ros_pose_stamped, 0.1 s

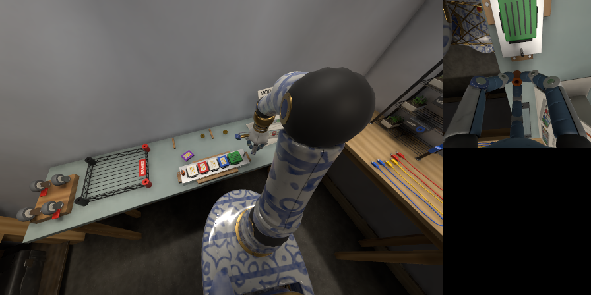R 389 -74 94, 1 -1 -100, 89 -45 1, 13, tips 0 -15 145, 13 7 146, -12 7 145. Base. Camera 12 140 673, 57 -9 -81, -15 -99 0
pose: {position: {x: 0.3885, y: -0.0739, z: 0.0939}, orientation: {x: 0.851, y: 0.525, z: 0.000, w: 0.007}}
gripper: {position: 0.0130}
thumb: {thumb_x: 0.0000, thumb_y: -0.0150, thumb_z: 0.1455}
index: {index_x: 0.0128, index_y: 0.0069, index_z: 0.1455}
middle: {middle_x: -0.0121, middle_y: 0.0071, middle_z: 0.1454}
base: {forward: 0.0000, left: 0.0000, turn_left: 0.000}

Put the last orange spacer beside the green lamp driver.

pose: {position: {x: 0.3929, y: -0.0447, z: 0.1096}, orientation: {x: 0.824, y: 0.566, z: 0.002, w: 0.005}}
gripper: {position: 0.0001}
thumb: {thumb_x: 0.0000, thumb_y: -0.0093, thumb_z: 0.1432}
index: {index_x: 0.0044, index_y: 0.0023, index_z: 0.1414}
middle: {middle_x: -0.0044, middle_y: 0.0024, middle_z: 0.1413}
base: {forward: 0.0002, left: 0.0000, turn_left: 0.000}
